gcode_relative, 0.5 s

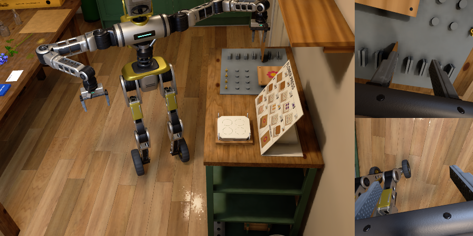R 299 -340 124, 0 0 -100, 0 -100 0, 110. L 160 663 195, -1 -3 -100, -42 -90 4, 52. Base. Camera 1783 -289 1253, -72 18 -67, 31 95 -8

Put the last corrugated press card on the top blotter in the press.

T2 G91 G1 X-70.1 Y77.1 Z8.4
